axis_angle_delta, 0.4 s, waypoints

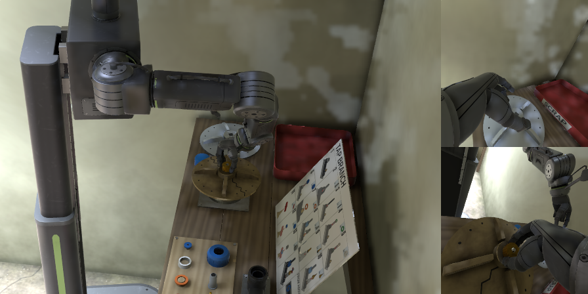R 379 14 104, 0 0 -100, -53 85 0, 25, tips 14 18 105, 19 55 105, 5 56 105, -8 34 50, -18 33 45. L 389 254 148, 71 -29 -64, -38 -92 0, 42, tips 13 -2 105, 13 -77 105, 5 -36 62, -8 -34 55, -18 -33 50. Base. Camera 93 -1470 1279, 14 79 -59, 99 -13 6

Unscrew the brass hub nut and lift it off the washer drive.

right position: 0.2 0.1 0.1; rotation: 0.01 0.00 -1.00 56.7; gripper: 3.1; thumb: -0.1 -0.3 0.0; index: 0.0 0.3 0.0; middle: 0.0 0.3 0.0; ring: 0.0 0.0 0.0; little: 0.0 0.0 0.0
left position: 0.0 -0.1 0.0; rotation: 0.99 -0.13 0.03 0.1; gripper: 4.2; thumb: 0.0 0.0 0.0; index: 0.0 0.0 0.0; middle: 0.0 -0.1 -0.1; ring: 0.0 0.0 0.0; little: 0.0 0.0 0.0
base: 0.0 0.0 0.0
